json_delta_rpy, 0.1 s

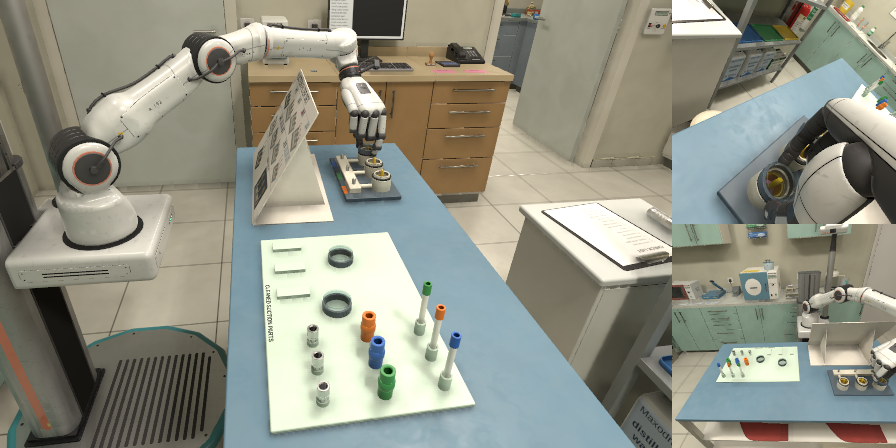R 742 257 71, 0 -1 -100, 34 -94 1, 29, tips 17 32 176, 23 101 178, 9 64 89, -14 61 79, -31 59 73. Base. Camera 440 -939 541, 15 84 -52, 99 -16 4

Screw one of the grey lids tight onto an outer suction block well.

{"arm": {"grip": 0.24, "thumb": {"thumb_x": -0.2, "thumb_y": -1.1, "thumb_z": 0.0}, "index": {"index_x": 0.0, "index_y": 1.6, "index_z": 0.0}}}
